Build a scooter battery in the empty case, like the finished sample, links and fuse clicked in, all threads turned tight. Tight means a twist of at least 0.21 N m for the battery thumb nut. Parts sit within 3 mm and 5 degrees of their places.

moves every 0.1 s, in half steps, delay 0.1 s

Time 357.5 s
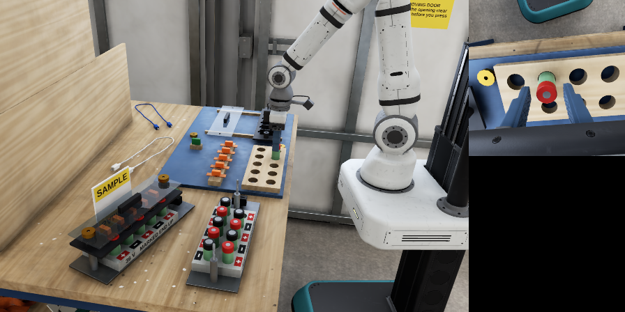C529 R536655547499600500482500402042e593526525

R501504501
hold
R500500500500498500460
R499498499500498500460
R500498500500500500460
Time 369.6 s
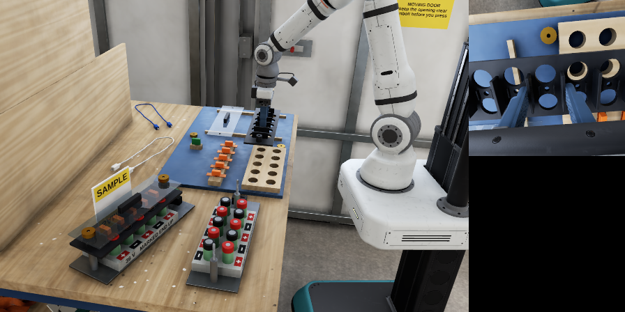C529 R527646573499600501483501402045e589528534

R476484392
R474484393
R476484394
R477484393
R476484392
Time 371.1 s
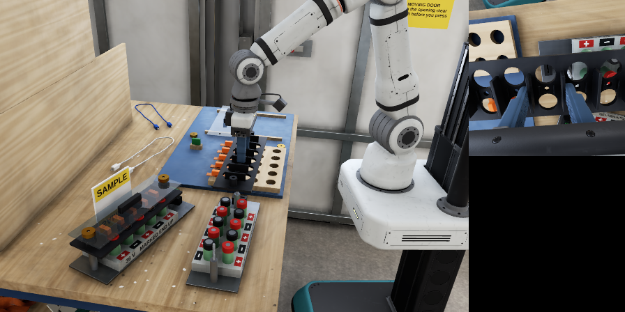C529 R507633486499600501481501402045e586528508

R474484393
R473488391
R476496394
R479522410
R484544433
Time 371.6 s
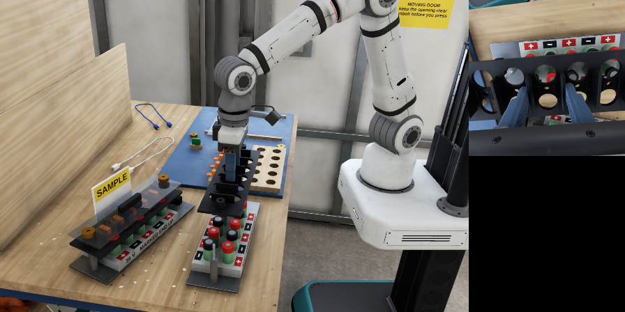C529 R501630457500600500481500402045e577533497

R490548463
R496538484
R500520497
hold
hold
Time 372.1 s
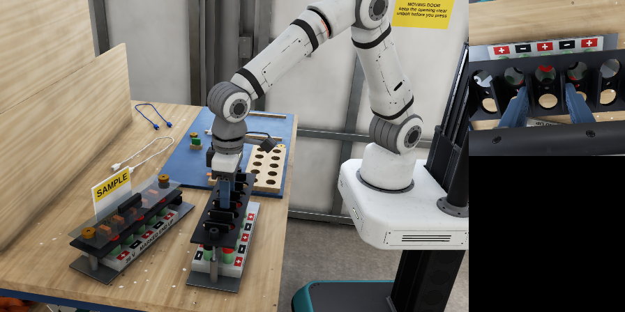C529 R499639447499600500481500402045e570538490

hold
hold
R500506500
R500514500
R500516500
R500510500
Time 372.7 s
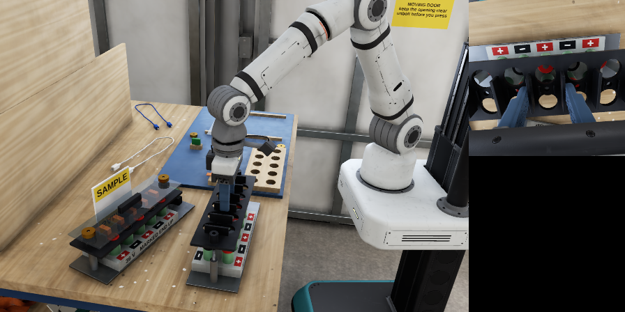C529 R499642447500600500481500402045e570538490

R501504501
hold
hold
hold
R500510500
R500524500
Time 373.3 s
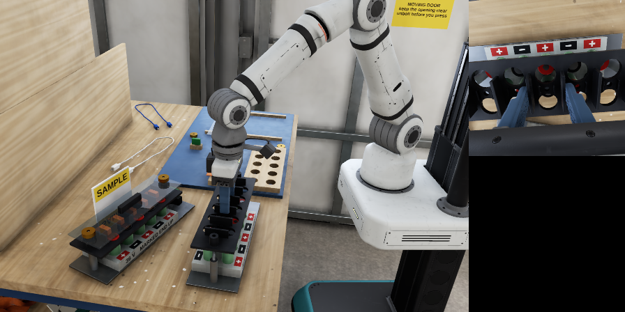C529 R499643447499600500481500402045e569539489

R500532500
R500532500
R500528500
R500522500
R500512500
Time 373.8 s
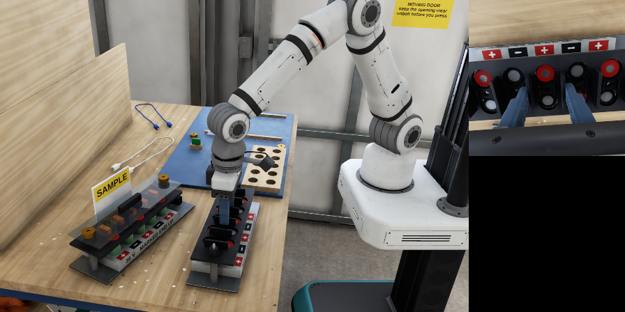C529 R499651447500600500481500402045e566541488

hold
hold
R500502500500500500510
R500502500500500500509
hold
R501498501
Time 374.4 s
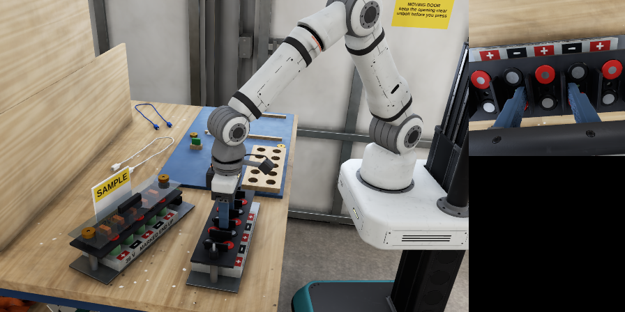C529 R499652447499600500481500402055e566541487

hold
hold
hold
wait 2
R500478503500498500500
R498456510500494500490
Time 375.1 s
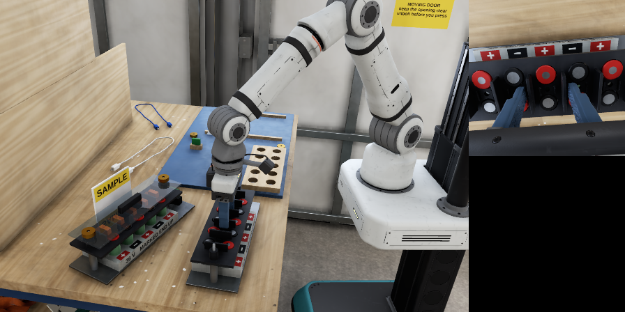C529 R499652447500600500481500402054e566541487

R496450528500482500500
R494462544500470500500
R494480552500466500500
R495494554500466500500
R495500554500464500500
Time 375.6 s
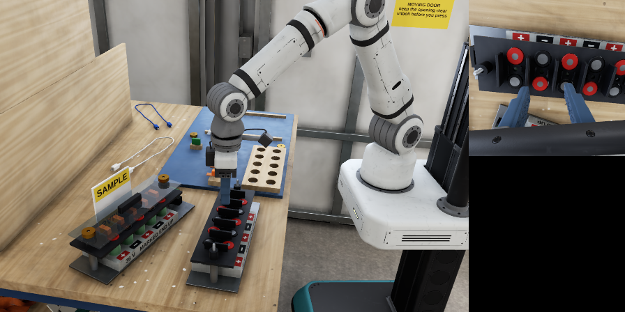C529 R497642457499600499503499400044e570537493

R492502553500464500500
R492500553500464500500
R494502555500464500500
R494500555501464501500
R492500553501466501500
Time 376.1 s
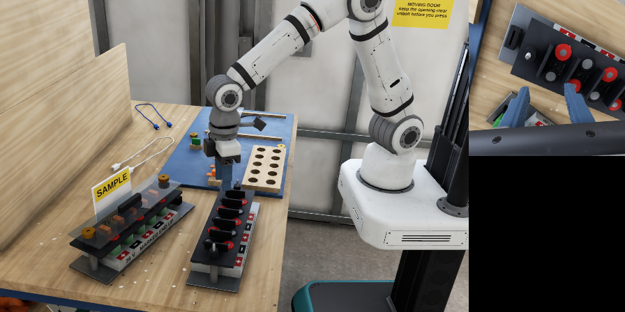C529 R496643472499600499536499407044e571535500

R494502552501466499500
R494502552501464499500
R494502555500464500500
R494500555500466500500
R494500555500466500500
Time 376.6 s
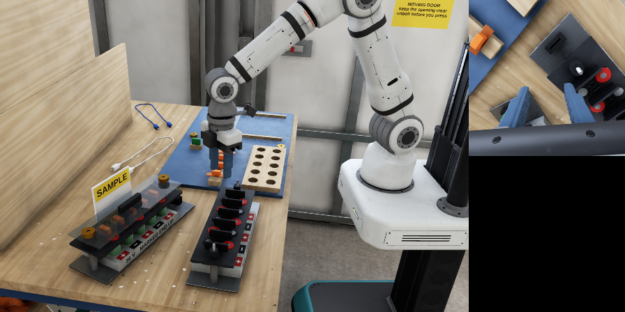C529 R494643486499600499564500423044e571534505

R492502553501464501500
R492502553501464501500
R492500553500464500500
R494500555500464500500
R495502554501466501500
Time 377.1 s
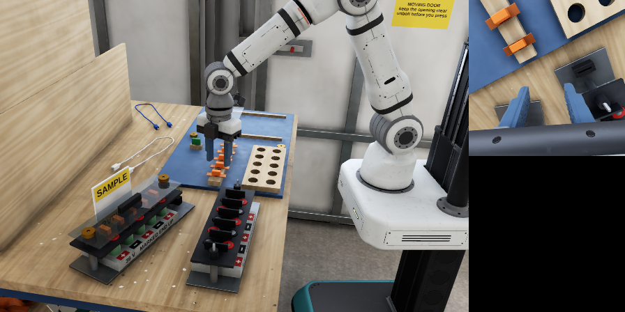C529 R492644501499600499586500449044e570534511

R494504552501466501500
R494508552501466499500
R493526548501468499500
R494544538500474500500
R498546524500484500500
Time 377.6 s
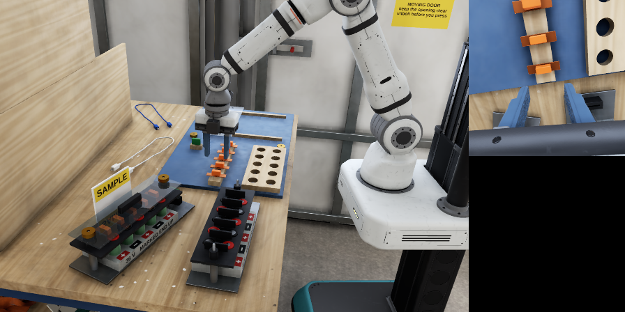C529 R490648515499600500597501478044e568535516

R500536511
R501520501
hold
hold
hold
R500520500
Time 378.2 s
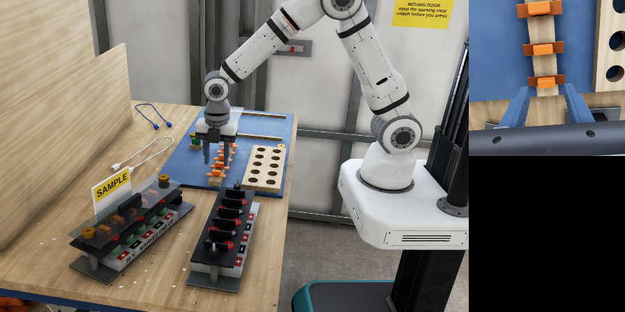C529 R490654517499600500598501482044e563537517

R500538500
R499544501
R499534501
R503520500
hold
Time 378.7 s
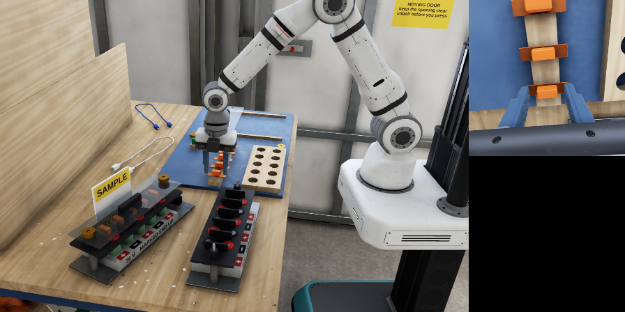C529 R490662517499600500598500482044e559540517

hold
R500498500500498500460
R500498500500498500460
R500500500500500500460
R500500500500500500464
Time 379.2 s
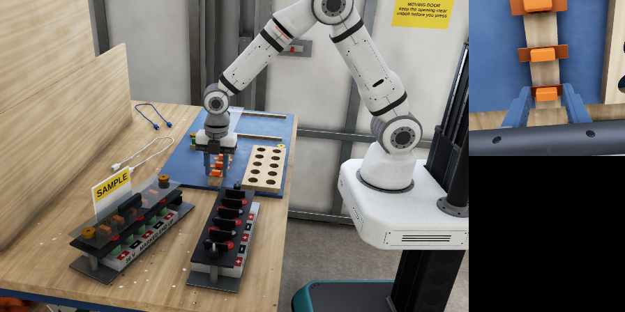C529 R490663517499600500599501483035e559541517

hold
hold
hold
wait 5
R500478497
R500452492
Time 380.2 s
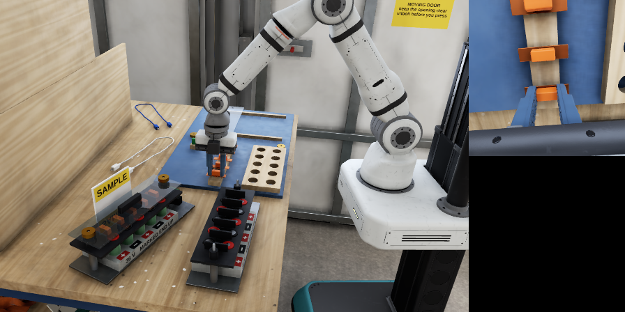C529 R490663517499600500599500483025e559541517

R501432475
R503430453500502500500
R504442428
R506458410
R505472400
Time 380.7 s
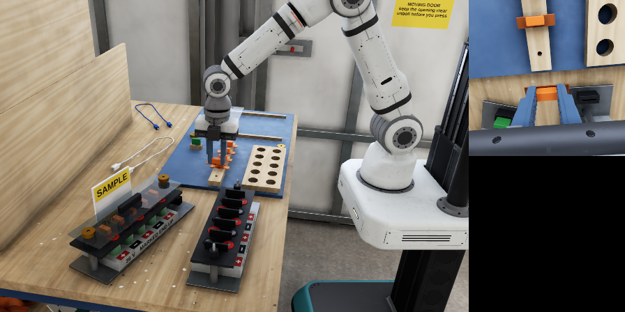C529 R491647504499600500598501482025e567535513

R504480395
R505484394
R507484396
R507482396
R505482394
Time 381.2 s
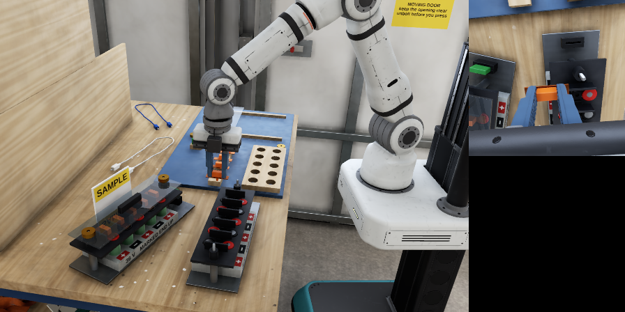C529 R492642476499600500598501482025e569536503

R505482394500502500500
R507484396
R505482397
R505484397
R504494395
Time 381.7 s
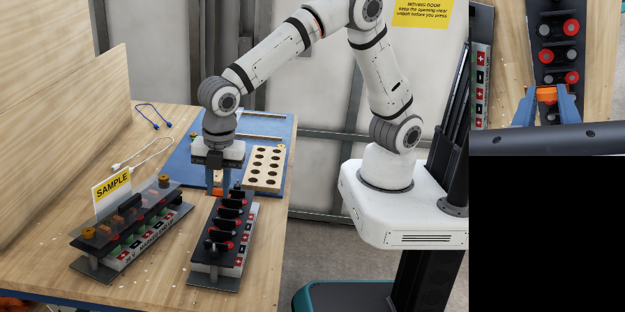C529 R494637448499600500598501481025e568539491

R505508400
R504536422497502500500
R503556448
R501554475
R500540492
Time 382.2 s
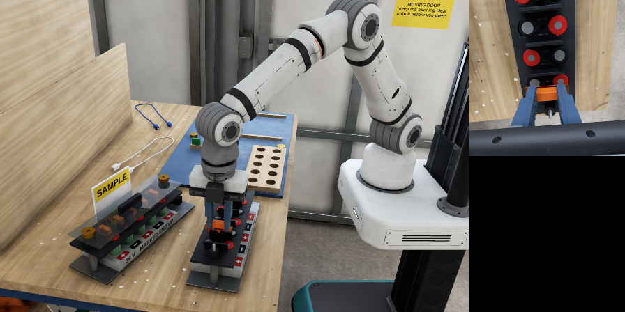C529 R495645427500600500598500480025e564546479

R501520499
R500506500
hold
hold
R501506501
R501514501
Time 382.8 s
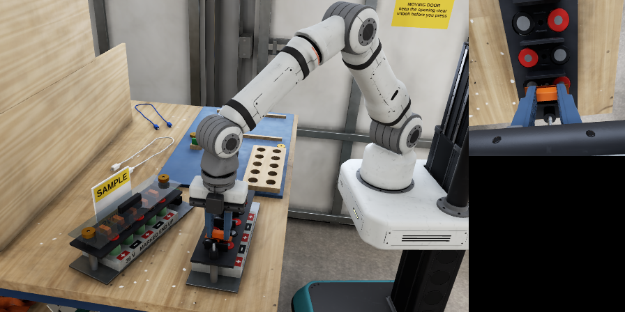C529 R495649427499600499598500480025e562548477

R500516500
R500516500
hold
hold
hold
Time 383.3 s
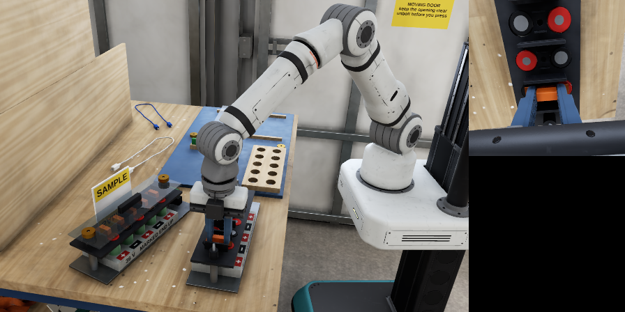C529 R495652427499600499598500480025e561549477

hold
R500510500
R500520500
R500526500
R500532500
R500534500
R500534500501498499500
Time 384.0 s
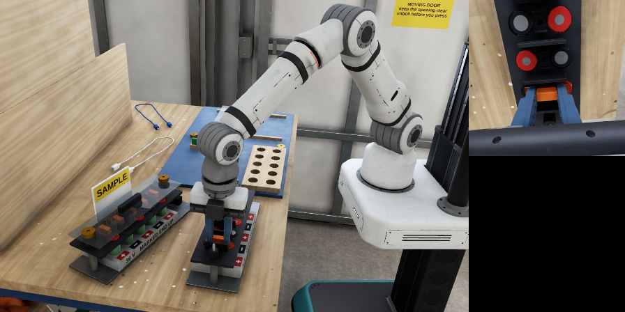C529 R495652427499600499598501480025e561550476

hold
R501532501
R501522501
R501512501
R501502501
R501494501
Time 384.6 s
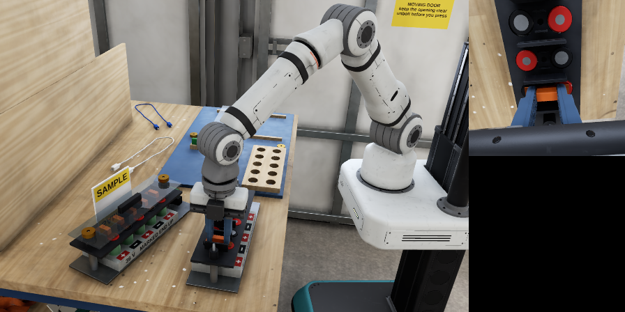C529 R495653427499600499598501481025e561549476

hold
R500494500
hold
hold
R500502500
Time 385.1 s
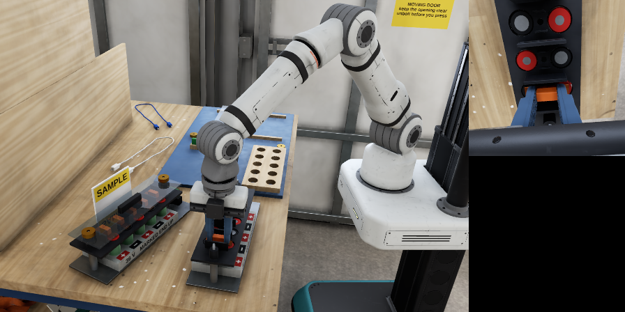C529 R495652427499600499598500481025e561549477

R500506500501500501510
hold
hold
hold
hold
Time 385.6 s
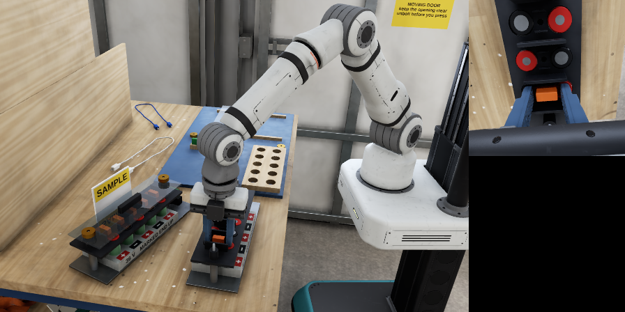C529 R495653427499600500598501481035e561549476

hold
R500476503
R500452511500500500509
R500438538
R499440566
R497462590
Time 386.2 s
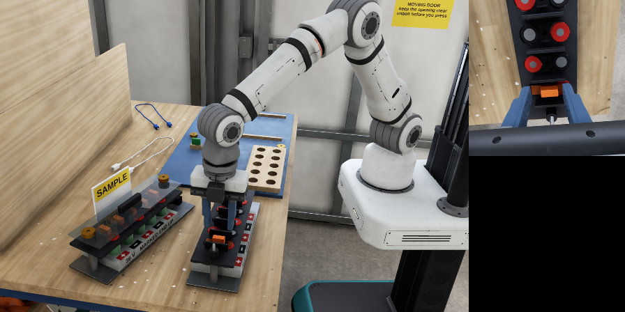C529 R495643432499600500598501481044e564546480

R497490603
R497508606
R497512609
R497512609
R497512609
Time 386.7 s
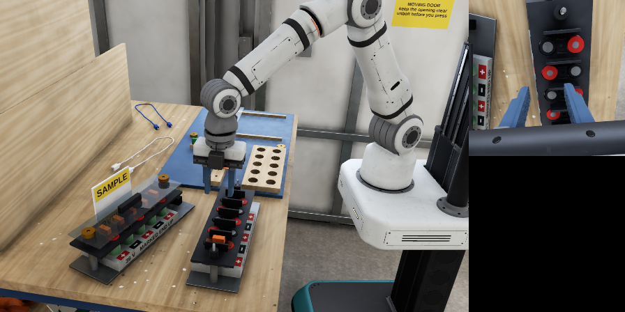C529 R494641460499600499598501481044e568538494

R499512608501498499500
R499512608
R496512607
R497512609
R497512609
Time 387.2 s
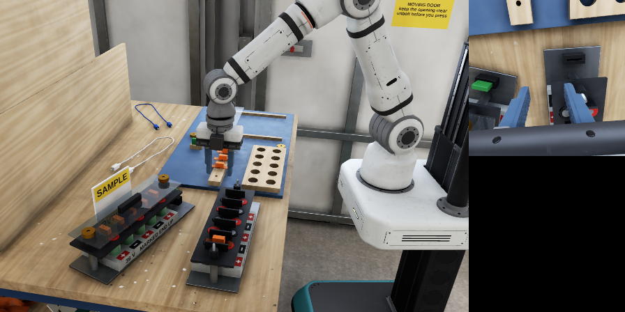C529 R493645489499600500598501482044e570535506

R497512609
R497512609
R497512606
R498518598
R498526583
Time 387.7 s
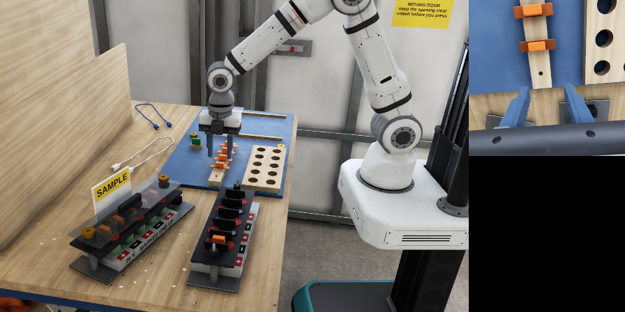C529 R492648518499600500598501482044e569534517

R498528557
R499526531
R500516511
R500506503
hold
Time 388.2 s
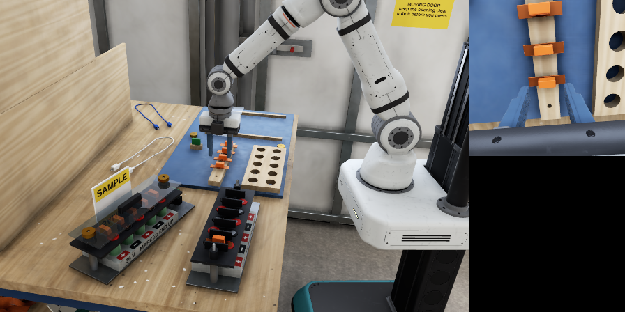C529 R492654529499600500598501482044e565537522

hold
hold
R500520500500498500500
R500538500
R500544500
R500536500
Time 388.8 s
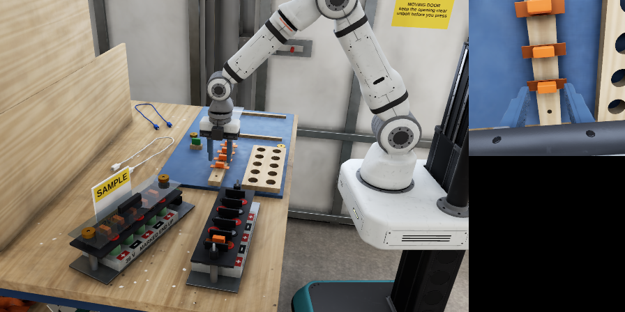C529 R492659529499600500598501483044e563538522

R500520500
hold
hold
R500498500499500501460
R500498500499500501460
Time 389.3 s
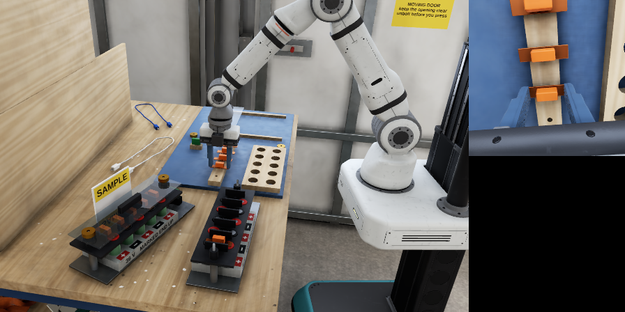C529 R492663529499600500598501483044e560540522

R500500500500500500460
hold
hold
hold
R500498500500500500466
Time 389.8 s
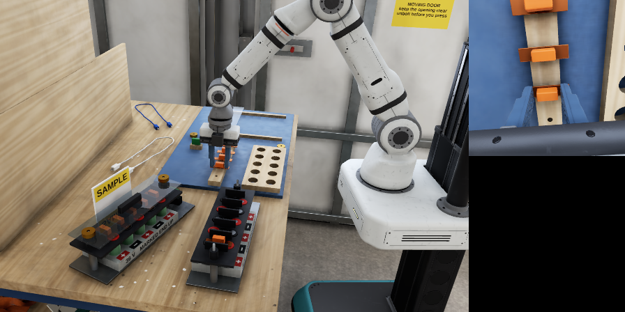C529 R492663529499600500598501483030e560540523

hold
hold
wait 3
R502478496
R502454487
R504438466
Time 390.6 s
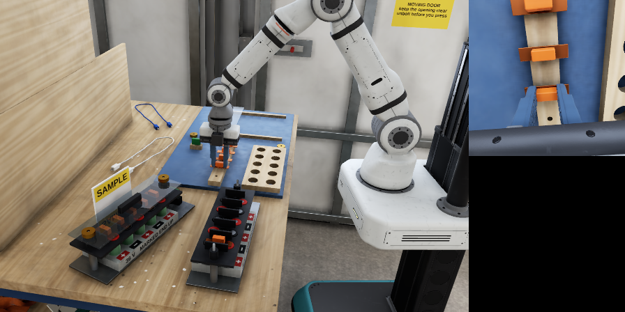C529 R492662529499600500598501483025e561539522

R502436443
R503448421
R507464404
R507476396
R505480394499502499500
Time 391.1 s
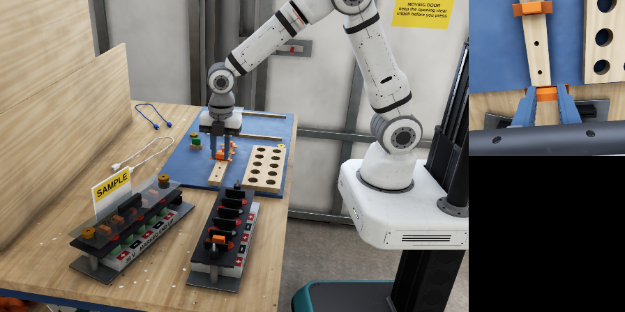C529 R493647512499600500598501483025e569534515

R505480397
R505480397
R507480396
R505480394
R504482395499502501500
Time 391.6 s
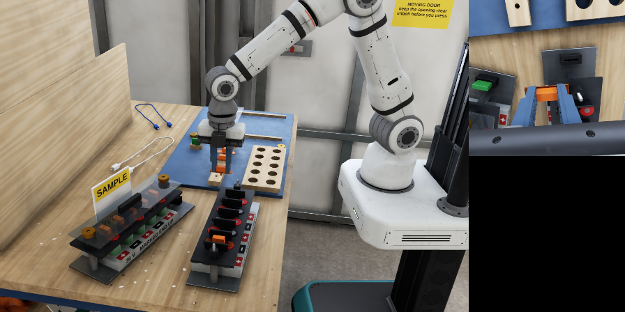C529 R494642484499600500598501482025e571534505

R504482395
R507480396
R507482396
R505490397
R504506401
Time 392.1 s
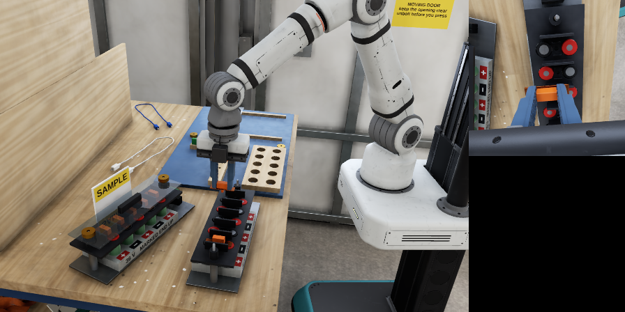C529 R496637455499600500598501481025e571536494

R503532421
R503556448
R501554475
R500540492
R501520499
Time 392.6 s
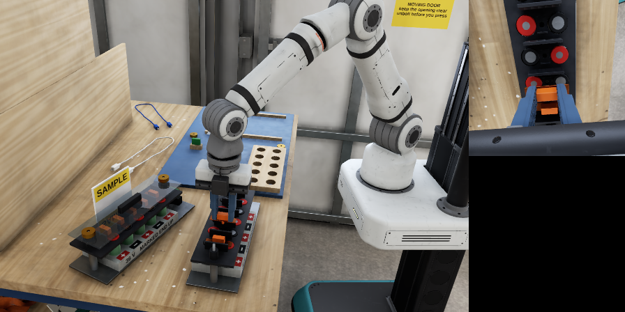C529 R497646437499600500598501481025e566543483

hold
hold
hold
hold
R499506501
R499514501
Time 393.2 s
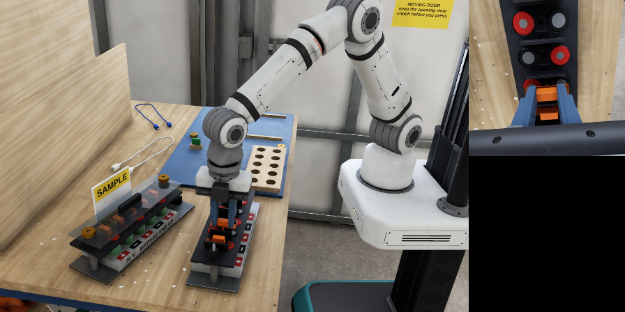C529 R497649437499600499598501481025e565544483

R500518503501502499500
R501516501
R500510500500500500500
hold
hold
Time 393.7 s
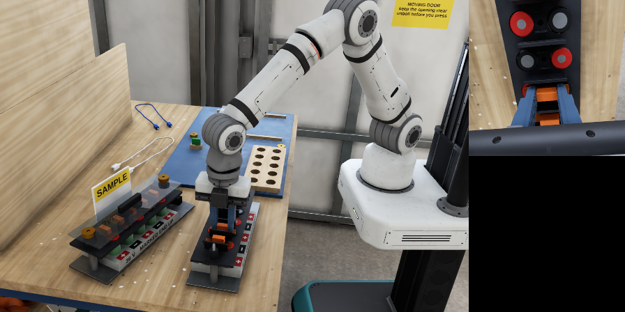C529 R497652437499600500598501480025e563545482

R500510500
R500518500
R500526500
R500532500
hold
R500532500
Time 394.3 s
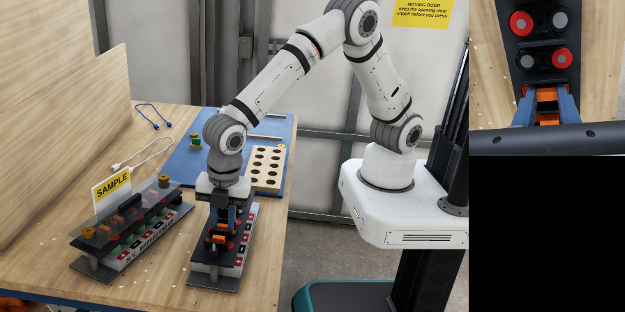C529 R497652437499600499598501480025e563545482

hold
R500530500
R500522500
R500510500
R500502500
R500494500
hold
